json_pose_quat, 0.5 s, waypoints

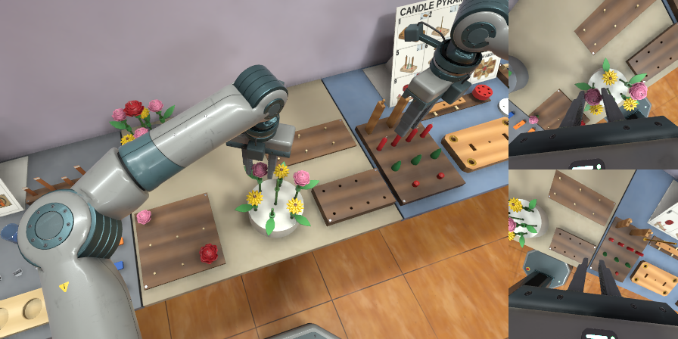R 591 -344 247, 1 0 -100, 31 -95 0, 26. L 622 -7 174, 1 1 -100, -51 -86 -1, 40. Base. Camera 298 90 793, 47 -12 -88, -29 -96 -2
{"right": {"position": [0.591, -0.344, 0.247], "rotation": [0.000, -0.988, -0.157, -0.005], "gripper": 0.026}, "left": {"position": [0.622, -0.007, 0.174], "rotation": [0.004, -0.964, 0.264, -0.003], "gripper": 0.040}, "base": [0.000, 0.000, 0.000]}

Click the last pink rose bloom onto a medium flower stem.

{"right": {"position": [0.592, -0.344, 0.247]}, "left": {"position": [0.622, -0.007, 0.182], "rotation": [0.008, -0.964, 0.264, -0.004], "gripper": 0.056}}
